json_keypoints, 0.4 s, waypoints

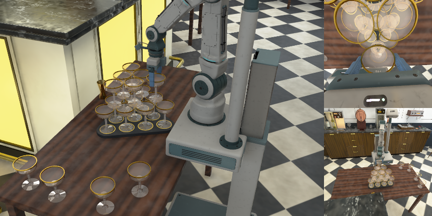R 326 -75 259, 1 0 -100, 3 -100 0, 87. Base. Camera -194 1251 1015, 29 -79 -54, -94 -35 1
{"arm": {"points": [325.5, -75.1, 379.0, 324.7, -21.2, 259.2, 328.0, -128.3, 258.9]}, "base": [0.0, 0.0, 0.000]}

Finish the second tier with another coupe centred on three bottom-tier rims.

{"arm": {"points": [331.5, -74.2, 368.2, 330.8, -22.2, 248.3, 334.0, -125.4, 248.0]}, "base": [0.1, 0.0, 0.000]}
